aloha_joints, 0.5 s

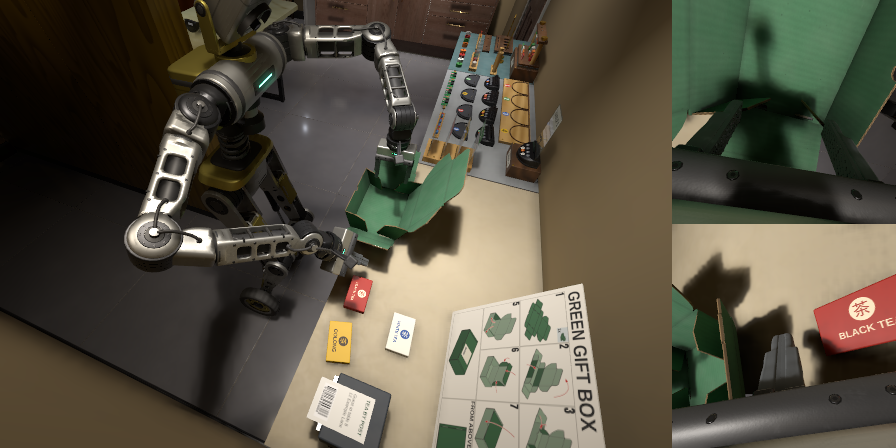R joints 55 74 -82 113 54 -28 66, 472 -264 878, 60 35 -72, -5 -88 -47, 0. L joints 95 18 -111 84 96 -71 -27, 481 60 907, 2 -1 -100, -100 1 -2, 85. Torso joints 433. Base. Camera 524 -701 1574, -18 60 -78, 95 31 2
[1.656, 0.319, -1.934, 1.463, 1.678, -1.232, -0.471, 0.78, 0.964, 1.286, -1.433, 1.969, 0.947, -0.494, 1.146, 0.00, 0.433, 0.000, 0.000, 0.000]

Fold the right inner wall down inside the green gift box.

[1.638, 0.316, -1.940, 1.441, 1.684, -1.233, -0.483, 0.78, 0.978, 1.257, -1.412, 1.996, 0.897, -0.580, 1.192, 0.00, 0.432, 0.000, 0.000, 0.000]
